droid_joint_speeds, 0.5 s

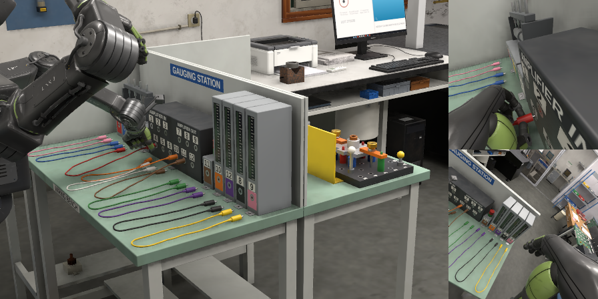R joints 142 50 -78 120 111 -105 75, 301 -166 440, 0 0 -100, 100 0 0, 96, tips 15 -12 123, 21 106 124, 4 106 125, -13 107 122, -28 104 102. L joints 91 37 -120 78 -130 76 -23, 622 358 34, 47 3 -88, 1 -100 -2, 1, tips 17 -35 105, 18 -58 108, 7 -45 63, -10 -43 56, -22 -42 51. Torso joints 380. Base. Camera -267 -1538 710, 50 81 -31, 85 -53 -3

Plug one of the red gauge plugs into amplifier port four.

[0.00, 0.00, 0.00, 0.00, 0.00, 0.00, 0.00, 0.00, 0.000, 0.000, 0.000, 0.000, 0.000, 0.000, 0.000, 0.000, 0.000, 0.000, 0.000, 0.000, 0.000, 0.000, 0.000, -0.02, -0.06, 0.02, -0.12, 0.03, -0.04, -0.06, 1.00, 0.000, 0.000, 0.000, 0.000, 0.000, 0.000, 0.000, 0.000, 0.000, 0.000, 0.000, 0.000, 0.000, 0.000, 0.000, 0.000, 0.000, 0.000, 0.002]
